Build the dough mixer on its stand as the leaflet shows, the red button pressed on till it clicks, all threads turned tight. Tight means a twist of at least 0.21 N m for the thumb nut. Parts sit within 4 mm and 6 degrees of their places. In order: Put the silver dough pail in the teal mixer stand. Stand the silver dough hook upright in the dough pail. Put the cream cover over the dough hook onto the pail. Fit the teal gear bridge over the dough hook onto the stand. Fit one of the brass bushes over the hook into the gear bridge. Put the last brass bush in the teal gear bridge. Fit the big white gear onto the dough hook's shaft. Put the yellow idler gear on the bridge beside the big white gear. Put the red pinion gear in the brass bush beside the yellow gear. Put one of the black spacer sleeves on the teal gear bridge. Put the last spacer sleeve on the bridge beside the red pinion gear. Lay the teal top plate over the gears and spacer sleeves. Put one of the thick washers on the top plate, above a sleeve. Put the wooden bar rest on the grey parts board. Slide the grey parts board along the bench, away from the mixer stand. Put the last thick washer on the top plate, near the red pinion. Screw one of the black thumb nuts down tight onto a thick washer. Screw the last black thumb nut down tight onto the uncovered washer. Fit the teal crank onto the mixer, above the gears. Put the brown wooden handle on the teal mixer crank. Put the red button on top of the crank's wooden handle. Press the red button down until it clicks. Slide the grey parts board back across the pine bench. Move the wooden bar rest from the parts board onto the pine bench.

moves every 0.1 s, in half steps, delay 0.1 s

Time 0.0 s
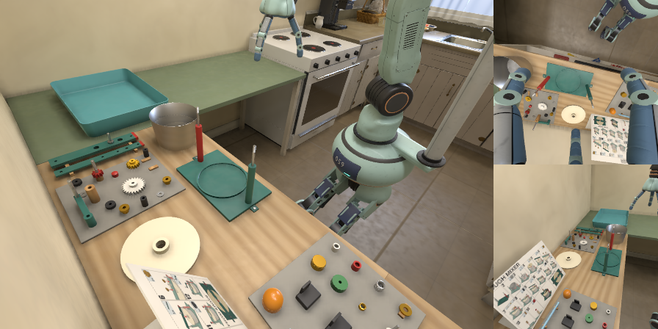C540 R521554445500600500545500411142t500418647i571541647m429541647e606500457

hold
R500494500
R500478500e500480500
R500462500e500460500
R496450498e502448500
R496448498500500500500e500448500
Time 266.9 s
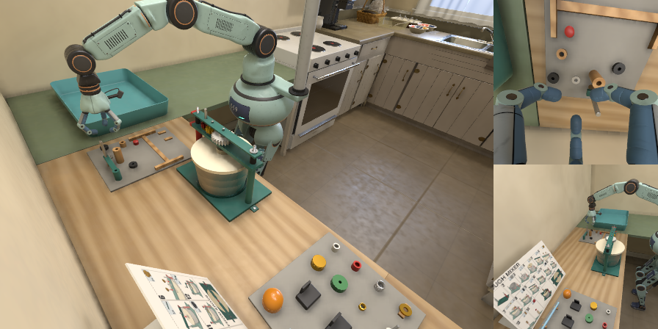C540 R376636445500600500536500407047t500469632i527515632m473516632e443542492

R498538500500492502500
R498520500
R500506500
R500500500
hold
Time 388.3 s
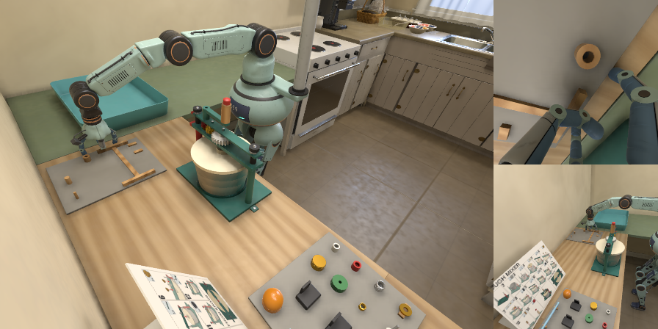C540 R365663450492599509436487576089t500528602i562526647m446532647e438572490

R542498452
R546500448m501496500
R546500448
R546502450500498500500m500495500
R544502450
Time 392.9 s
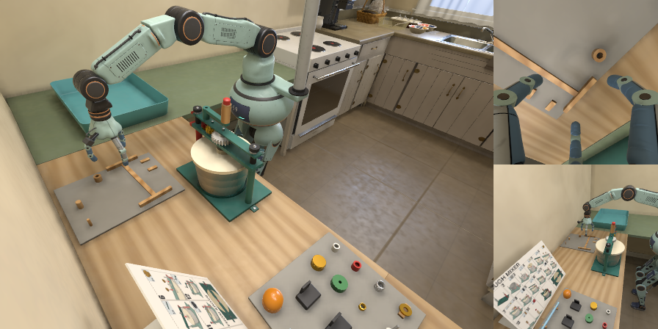C540 R392644423500600500414500552106t500437647i552530647m448530647e449551480

R546500472500426500500t500507500i490494500m510494500
R548504472500426498500t500508500i490494499m510494498
R546504470500426498500t500508500i490494496m510494495
R544506472500426500500t500509500i490494491m511494491
R542508474500426500500t500508500i488493487m512494488
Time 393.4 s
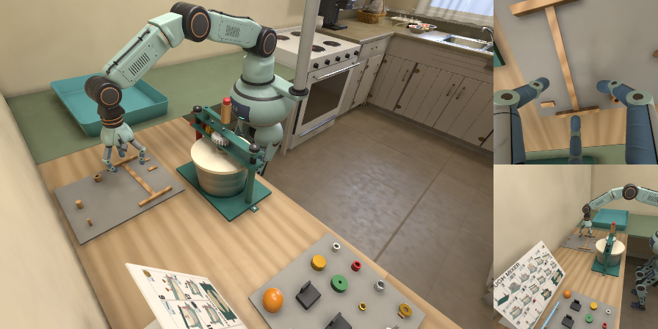C540 R405645415500600500401500484075t500448647i537521645m464521644e455547476

R540512476500426500500t500511495i490494490m510495491
R532516480500432500500t500512491i491495494m508496494
R524520486500444500500t500512489i497499498m502499498
R514526492500464500500t500513490i497499499m502498499
R506528496500484500500t500510494
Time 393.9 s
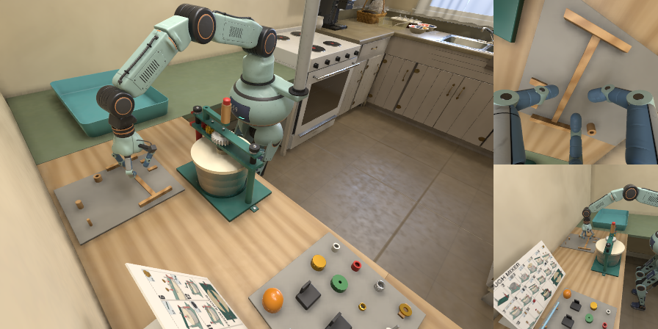C540 R414650410500600500430500429043t500467636i524514633m476514633e460548471

R502518498t500505500i496497498m504497498
Rt500505501i486491492m514492492
Rt500496501i500499500m500500501
Rt500499498i503502502m497502502
Rt500500498
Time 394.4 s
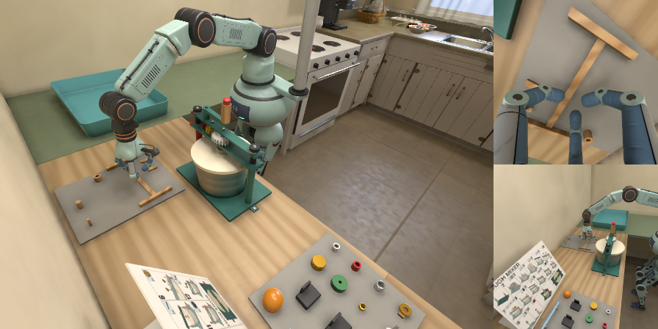C540 R414652409500600500431500427029t500472635i517509630m483510630e460549471

hold
hold
R500512500500498500500
R502526500
R502538500
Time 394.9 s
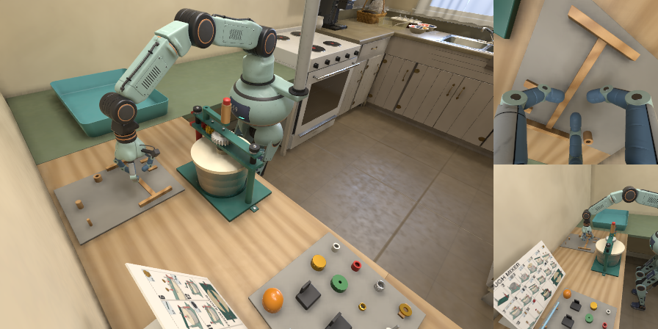C540 R414654409500600500432500427037t500473633i523513633m477513632e460550471

R500544498
R500540498
R500528500
R500516500
R500510500
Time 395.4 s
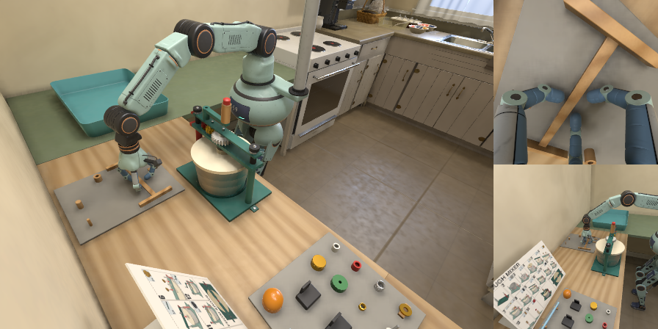C540 R414664409500600500432500427037t500473633i523513633m477513632e459558470

hold
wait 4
Rt500506500i496498500m504498500
hold
Rm504498500
Rt500503500i496498500m504498500
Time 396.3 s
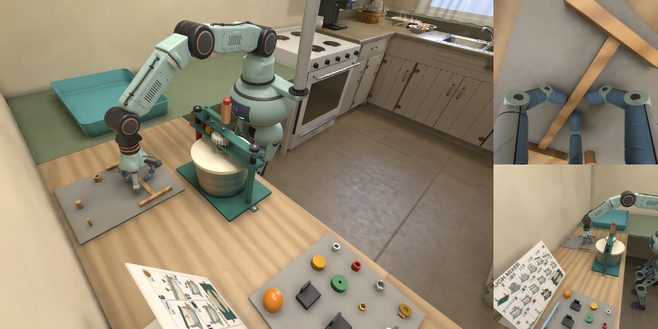C540 R414664409500600500432500427030t500478632i520512632m479512632e459558469

Rt500502500i496498500m504498500
Rt500503500i496498500m504498500
R500502500t500498500i496497500m504497500
Ri496497500m504497500
Ri496497500m504497500
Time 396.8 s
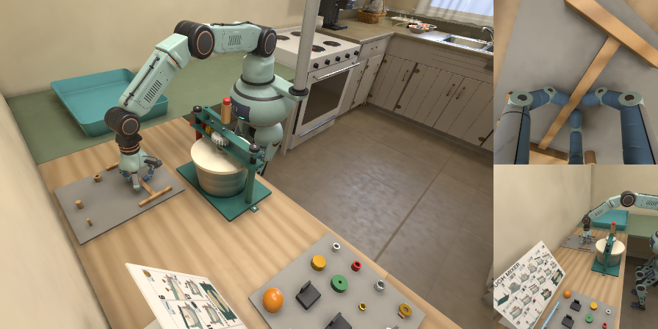C540 R414664409500600500432500427022t500480632i516510633m484510633e459558469

Ri496497500m504497500
Ri496497500m504497500
Ri496497500m504497500
Ri496497500m504497500
Ri496497500m504497500
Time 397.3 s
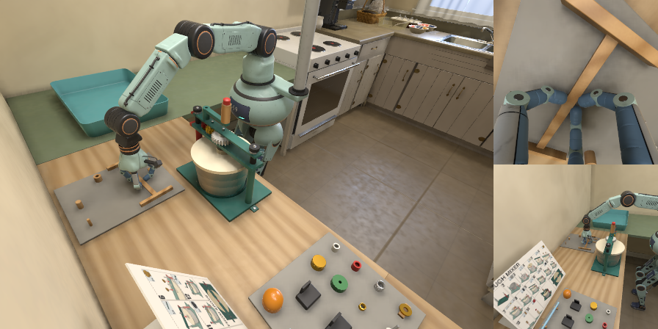C540 R414664409500600500432500427015t500477633i510506633m489506633e459558469

Ri495497500m505497500
Ri500500499
Rt500504499i498498498m502498498
Rt500507497i495496495m505496495
Rt500510495i490494492m508494492
Rt500511495i489493491m510493491
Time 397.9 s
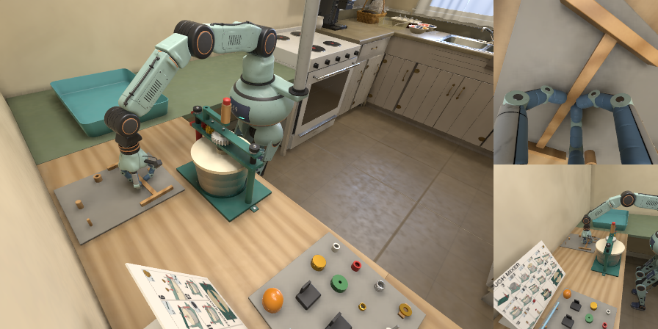C540 R414664409500600500432500427011t500477633i507505633m493505633e459558470

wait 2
R500492500
R500480500
R498464502500498500500
R494454506500492500500
R480450516500476500500
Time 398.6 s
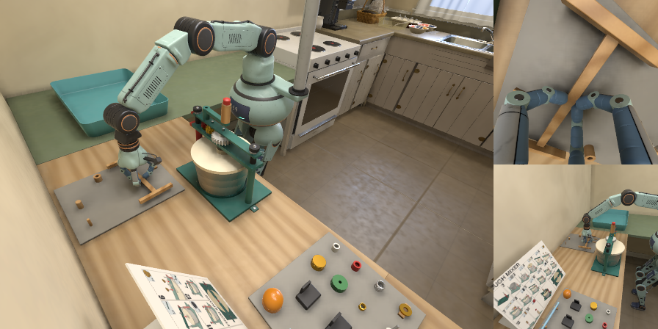C540 R414660409500600500432500427009t500478633i506506632m494506632e459555470

R466454528500460500500
R454470538500450500500
R446484544500446500500
R440494548500448500500
R438500550502450500500
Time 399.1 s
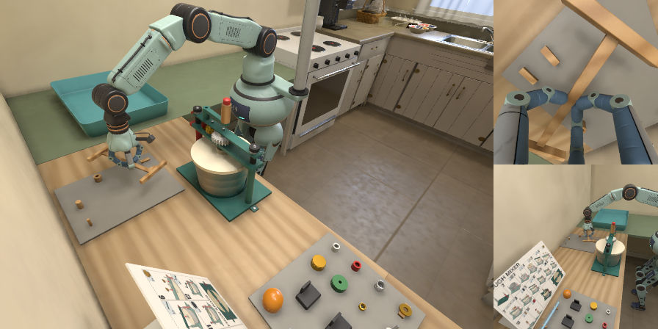C540 R404650418500600499464499407009t500478633i506506632m494506632e455547476

R440506550502450500500
R440508550500450500500
R440510550500452500500
R442512550500454502500
R440516550500450502500
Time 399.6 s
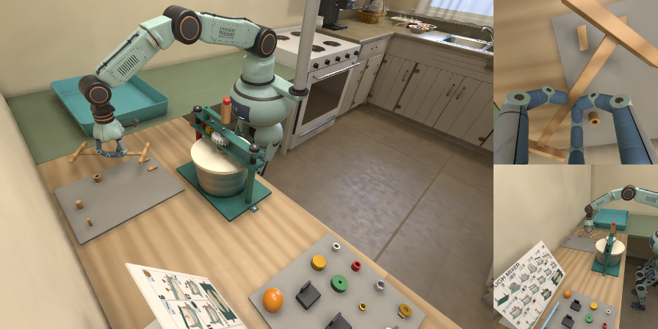C540 R388651431501600500510500401009t500478633i506506632m494506632e446551483

R442520548500448500500
R444524546500448500500
R450528540500450502500
R464534532500456502500
R476538520500466502500
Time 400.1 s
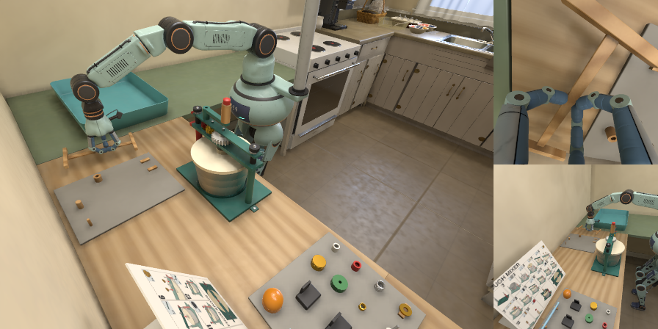C540 R371658445501600500559499419009t500478633i506506632m494506632e438565491

R486536510500482500500
R496530504
R500520500500500502500
R500512498
hold
